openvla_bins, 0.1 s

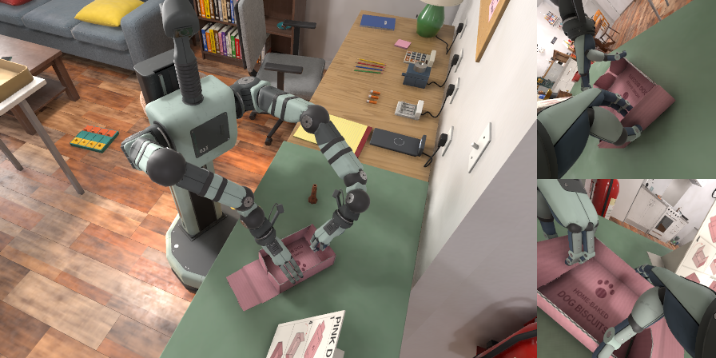R 57 250 1098, 23 50 84, 54 65 -54, 81, tips 13 -32 88, 19 110 90, 3 110 91, -11 111 88. L 171 209 1142, 0 65 76, 86 -39 34, 24, tips 14 -23 103, 20 -59 105, 6 -60 105, -8 -34 53. Base. Camera 1043, 0 -65 -76

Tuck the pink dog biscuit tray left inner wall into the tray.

128 128 128 128 128 128 255 128 129 128 128 128 128 128 128 128 128 128 128 128 128 128 128 128 128 58 128 128 128 128 128 128 128 128 128 128 128 128 128 128 128
